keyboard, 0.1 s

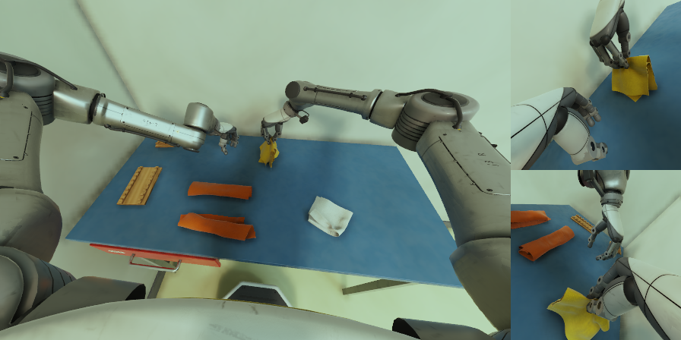R 65 492 576, -2 100 0, -100 -2 10, 0, tips 17 41 135, 25 54 136, 6 54 136, -12 52 131. L -110 506 543, -1 100 -1, -46 -2 -89, 39, tips 14 -23 134, 25 -78 135, 7 -78 136, -12 -79 132. Base. Head 6 50. Camera 737, 0 77 64, 100 0 0

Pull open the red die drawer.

R> d1 r6 s5
